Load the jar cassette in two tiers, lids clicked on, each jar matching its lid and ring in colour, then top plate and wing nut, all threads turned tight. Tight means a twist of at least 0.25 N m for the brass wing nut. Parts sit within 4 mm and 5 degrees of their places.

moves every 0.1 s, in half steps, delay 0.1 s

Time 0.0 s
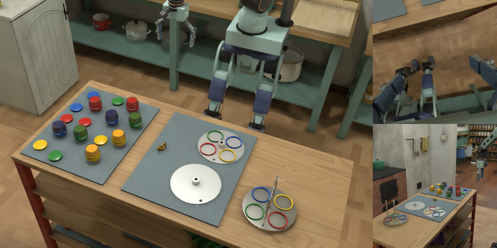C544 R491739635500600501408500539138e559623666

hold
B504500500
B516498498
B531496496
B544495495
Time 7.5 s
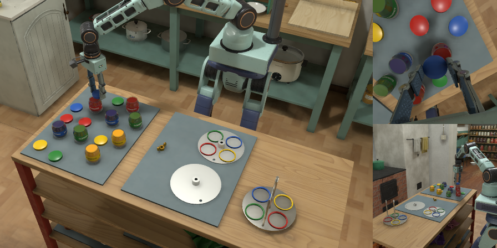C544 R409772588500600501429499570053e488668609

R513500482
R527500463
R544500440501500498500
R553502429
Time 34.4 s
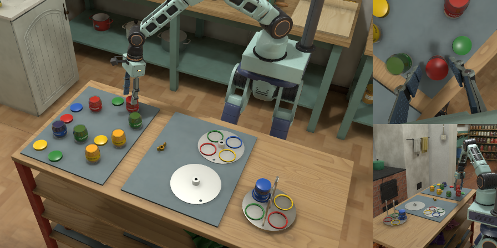C544 R443777589485599492450499586065e525658603

R502502501
R506512506
R509520508
R506518506
R503510502
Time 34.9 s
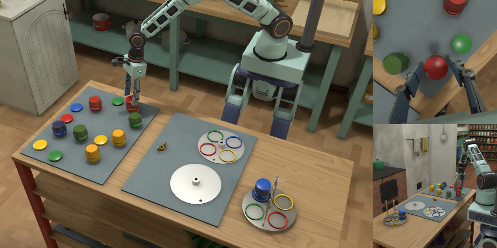C544 R444780590485599492450499586065e525658604

hold
hold
R498500499500500500475
hold
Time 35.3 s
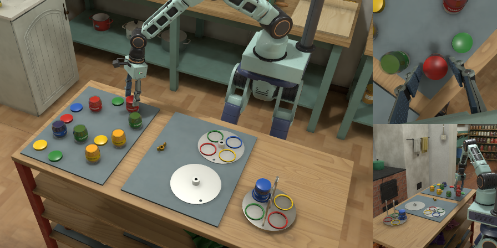C544 R445781590485599492450499586065e524658604

R500500500
hold
hold
hold
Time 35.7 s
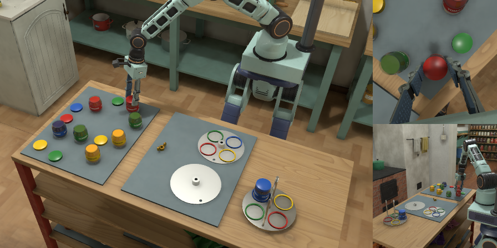C544 R444781590485599492450499586053e524658604

R500496500
R501478498500498500500
R500452500
R500420500500496500500
R500400500500492500500
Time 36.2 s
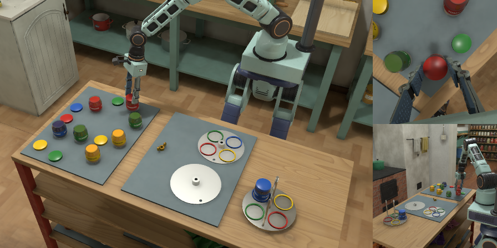C544 R445776590485599492449499586053e526655604

R500388500500490500500
R502388501500490500500
R503390499500492500500
R507392492500492500500
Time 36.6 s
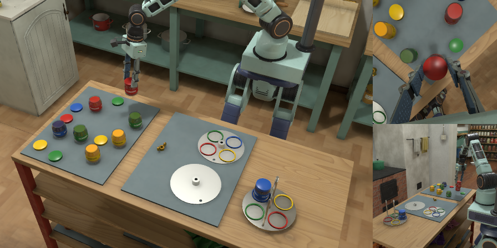C544 R445753590485599491443499582053e534646607

R522400476501490498500
R537410459501490498500
R554434442500492500500
R567456428498492499500
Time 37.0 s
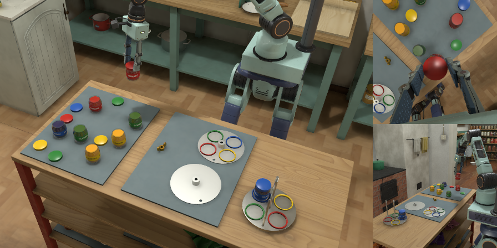C544 R449732586486599491438499578053e542639608

R573480423498492499500
R575492419500490500500
R577498420500490500500
R577498420501492498500
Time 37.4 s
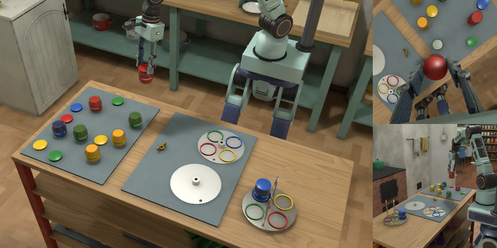C544 R464726569486598489433499574053e553632605

R576500422499492497500
R577500420498490499500
R577498420500490500500
R577498420500490500500
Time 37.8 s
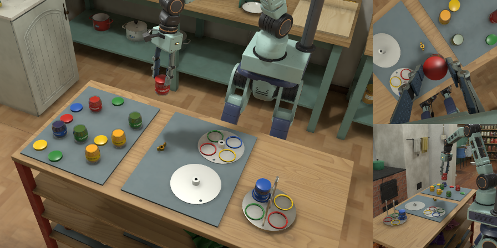C544 R481726552488599488428499570053e562629602

R577500420499492497500
R574498421498492499500
R574498421500490500500
R578498418500490500500
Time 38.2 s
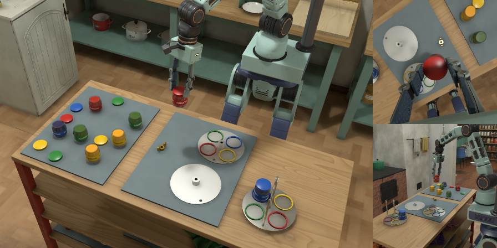C544 R497726534488599488424499565053e567628598

R577500420498492499500
R576500422498492499500
R577500420498490499500
R577498420500490500500
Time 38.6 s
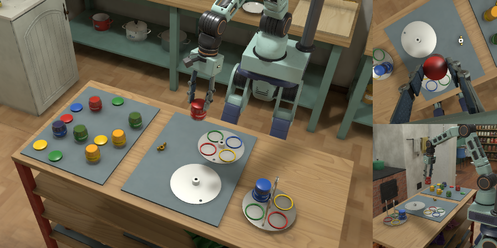C544 R514726517489599487420499560053e572629592

R577498420500492500500
R577498420498492499500
R574498421498490499500
R575500424498490499500
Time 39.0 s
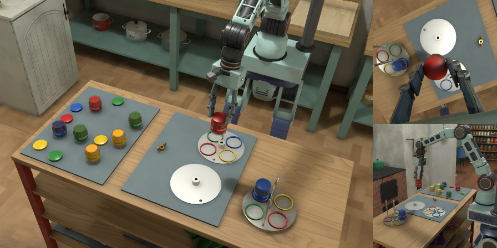C544 R531726499490599486416499554053e575632584

R577500420498492499500
R577498420500492500500
R577498420500490500500
R577500420497490501500
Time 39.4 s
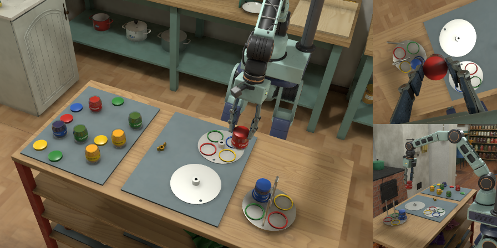C544 R547726481491599486413499548053e578639573

R575500419497492501500
R576500422498492499500
R574506421498490499500
R570518423498490499500
